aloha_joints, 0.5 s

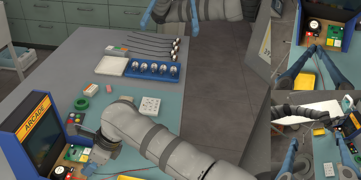R joints 65 42 -24 135 -122 107 -18, 415 -84 1221, 35 70 -62, 90 -42 3, 124. L joints 68 22 -77 80 -147 81 10, 677 47 861, 39 -19 -90, -42 -91 0, 3. Camera 636 510 1478, -17 -79 -59, -98 21 0
[1.192, 0.389, -1.347, 1.404, -2.571, 1.419, 0.176, 0.02, 1.135, 0.738, -0.415, 2.348, -2.130, 1.876, -0.307, 1.00]

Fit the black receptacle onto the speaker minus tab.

[1.164, 0.395, -1.331, 1.396, -2.600, 1.345, 0.203, 0.00, 1.136, 0.738, -0.415, 2.348, -2.130, 1.877, -0.307, 1.00]
